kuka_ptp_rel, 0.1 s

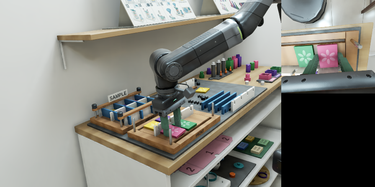R joints -75 37 77 -4 71 54, 266 478 50, 4 -9 -99, -38 92 -10, 51. Torso joints 327. Base. Camera -386 845 414, 88 -36 -30, -40 -91 -9

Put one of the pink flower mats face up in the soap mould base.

GRIP(61.9)
